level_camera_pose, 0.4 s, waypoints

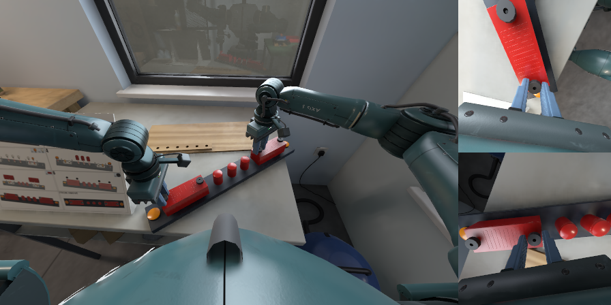R 110 390 399, 0 100 0, -76 0 -65, 28. L -184 391 206, 0 100 0, 3 0 -100, 21. Base. Head -1 46. Camera 474, 0 72 70, 100 0 0
R528598350500600500424500435028 L454598302500600500503500400021 B500500500 E500500

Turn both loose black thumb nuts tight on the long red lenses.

R528598350500600500418500443018 L454598302500600500493500400017
